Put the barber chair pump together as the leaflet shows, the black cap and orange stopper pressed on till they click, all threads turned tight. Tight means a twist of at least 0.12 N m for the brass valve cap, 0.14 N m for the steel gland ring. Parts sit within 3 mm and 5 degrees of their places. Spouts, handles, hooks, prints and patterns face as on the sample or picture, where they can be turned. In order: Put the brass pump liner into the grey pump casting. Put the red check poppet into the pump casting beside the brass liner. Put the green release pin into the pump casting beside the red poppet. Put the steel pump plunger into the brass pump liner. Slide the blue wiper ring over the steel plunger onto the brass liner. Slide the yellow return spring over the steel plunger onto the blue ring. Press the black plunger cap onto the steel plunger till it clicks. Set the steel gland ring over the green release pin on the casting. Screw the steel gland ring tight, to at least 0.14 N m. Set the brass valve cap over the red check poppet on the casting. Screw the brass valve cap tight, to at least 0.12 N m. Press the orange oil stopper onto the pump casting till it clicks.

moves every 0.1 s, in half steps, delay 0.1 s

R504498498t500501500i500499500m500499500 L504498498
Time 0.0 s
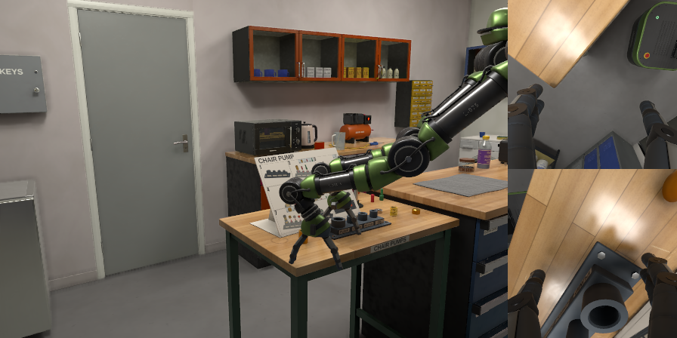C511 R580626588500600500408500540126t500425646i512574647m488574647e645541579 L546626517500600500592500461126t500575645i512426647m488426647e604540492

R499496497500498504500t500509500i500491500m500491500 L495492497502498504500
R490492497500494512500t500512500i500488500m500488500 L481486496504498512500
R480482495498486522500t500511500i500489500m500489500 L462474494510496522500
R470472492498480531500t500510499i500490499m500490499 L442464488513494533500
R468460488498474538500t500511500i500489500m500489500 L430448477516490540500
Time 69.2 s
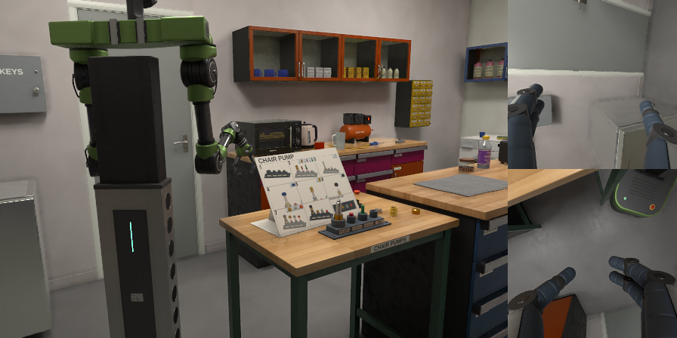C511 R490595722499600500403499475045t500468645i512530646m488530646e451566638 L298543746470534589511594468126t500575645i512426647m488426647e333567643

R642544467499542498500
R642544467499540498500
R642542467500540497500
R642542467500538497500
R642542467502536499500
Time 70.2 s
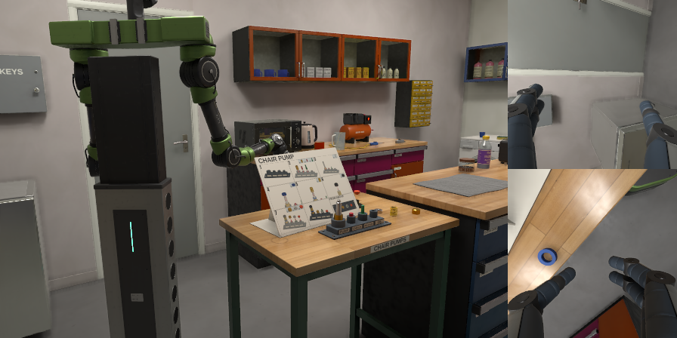C511 R545613710499600500403499524045t500468645i512530646m488530646e469561649 L298543746470534589511594468126t500575645i512426647m488426647e333567643

R622544471500524497500
R596540477500520497500
R568534482502514499500
R538524489
hold
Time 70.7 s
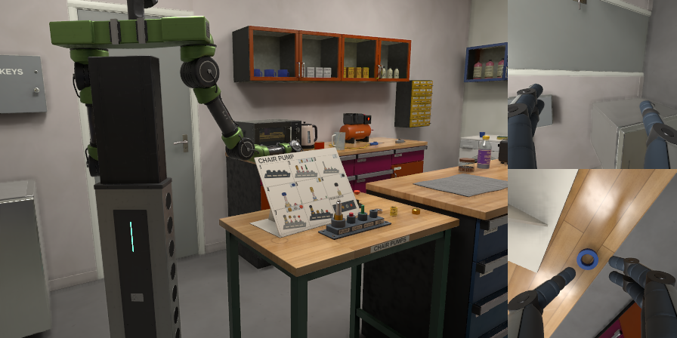C511 R566621706499600500408499538045t500468645i512530646m488530646e484554656 L298543746470534589511594468126t500575645i512426647m488426647e333567643

R505502496
hold
hold
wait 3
R496498498
hold
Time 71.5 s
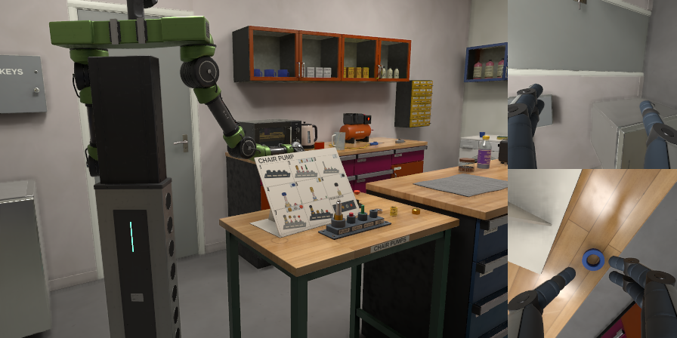C511 R567622705500600500408500539045t500468645i512530646m488530646e486553656 L298543746470534589511594468126t500575645i512426647m488426647e333567643

hold
R497498500
hold
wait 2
R499516498
R499536496
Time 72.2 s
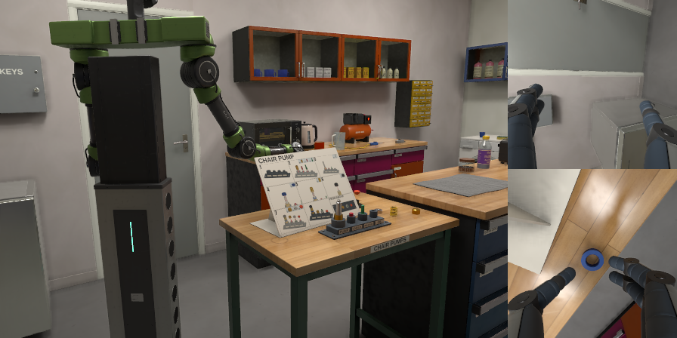C511 R567622705500600500408500539045t500468645i512530646m488530646e486553656 L298543746470534589511594468126t500575645i512426647m488426647e333567643

R499550496499500498500
R500550497t500503500i500497500m500496500
R499536498499502498500t500504500i500496500m500495500
hold
Rt500504500i500496500m500495500
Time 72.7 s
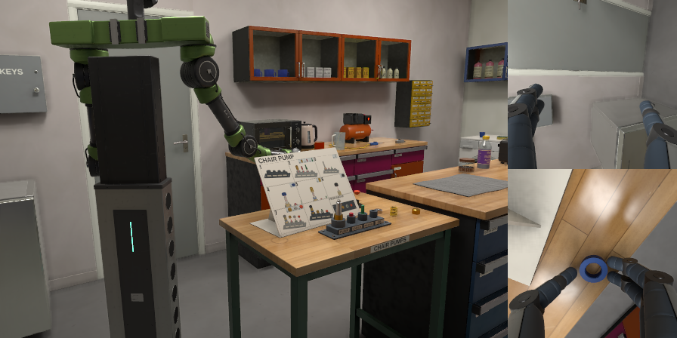C511 R567631705500600499408500539039t500471645i512528646m488526646e487551658 L298543746470534589511594468126t500575645i512426647m488426647e333567643

Rt500504500i500496500m500495500
Ri500496500
Rt500499500i500496500m500495500
Rt500502500i500499500m500499500
R499502496500498500500t500505499i500498499m500497499
hold
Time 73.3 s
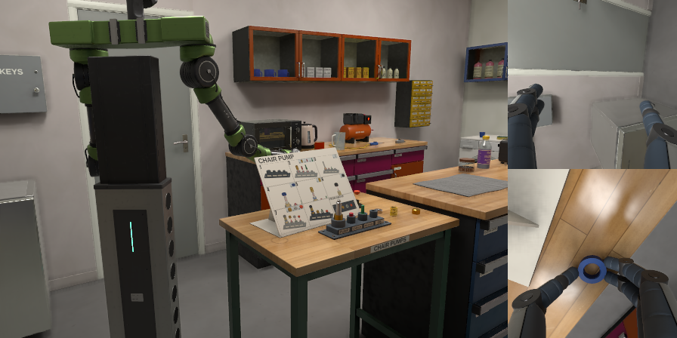C511 R567631705500600500408500540033t500473645i512524646m488523647e488551658 L298543746470534589511594468126t500575645i512426647m488426647e333567643

Rt500506498i500497499m500496499
R497500497500500500500t500505499
Rt500504499
hold
hold
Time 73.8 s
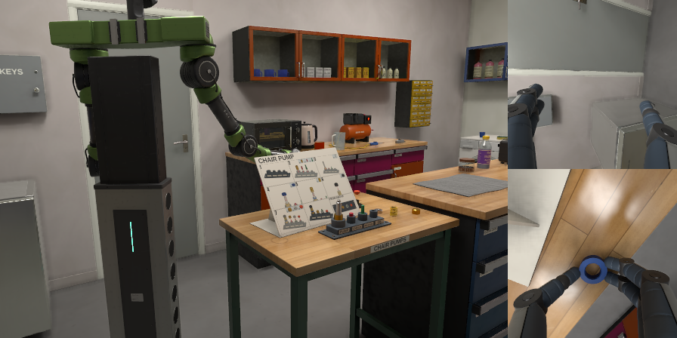C511 R567631705500600500408500539031t500475645i512524646m488523646e488551658 L298543746470534589511594468126t500575645i512426647m488426647e333567643

R497498497
R497494497
R497488497
R496480498
R487470500500498500500
R469460503500494500500
R438452507500490500500
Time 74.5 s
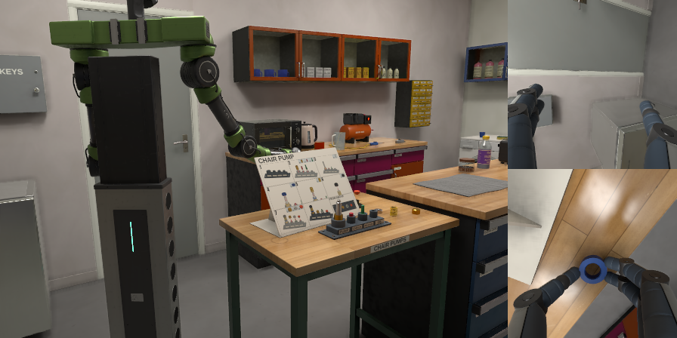C511 R566629705500600500408500539031t500475645i512524646m488523646e487552657 L298543746470534589511594468126t500575645i512426647m488426647e333567643

R407448510500484500500
R381444514500480500500
R365444517500474500500
R358444517500472500500
R355448517501470502500
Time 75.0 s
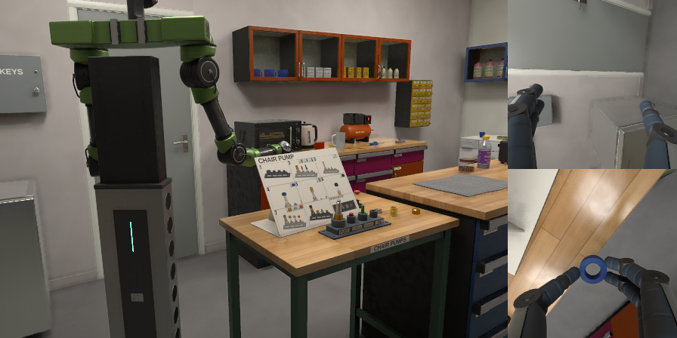C511 R550620708501600500405501530031t500475645i512524646m488523646e473560650 L298543746470534589511594468126t500575645i512426647m488426647e333567643

R355448517501468502500
R355450517501468502500
R355450517498466501500
R355450517498464501500
R356450519500462503500
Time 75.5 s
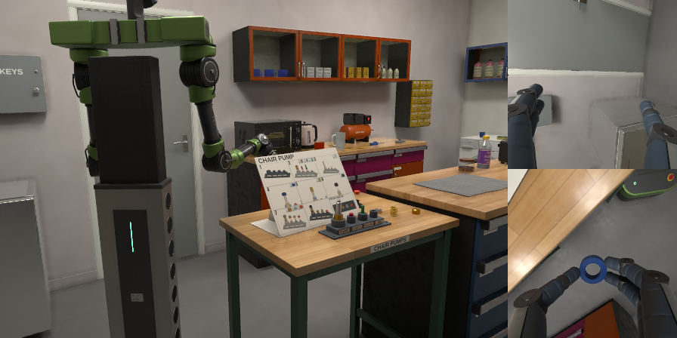C511 R523610711501600500400501509031t500475645i512524646m488523646e458565641 L298543746470534589511594468126t500575645i512426647m488426647e333567643

R356450519501462502500
R356450519501460502500
R355450517501458502500
R355450517498456501500
R356450519498456501500
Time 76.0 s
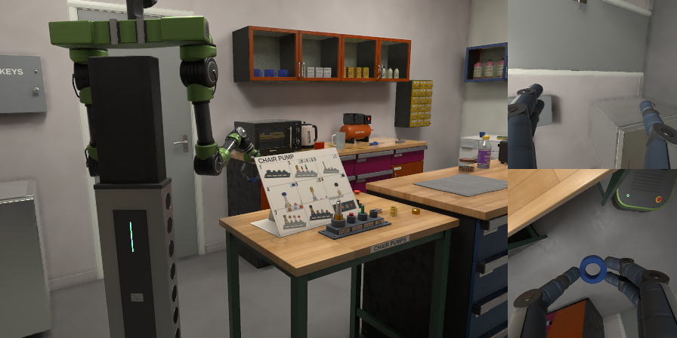C511 R495600715501600500401501484031t500475645i512524646m488523646e451567633 L298543746470534589511594468126t500575645i512426647m488426647e333567643

R356450519498456501500
R355450520500454503500
R355450520500454503500
R355452520500452503500
R361456518501454502500
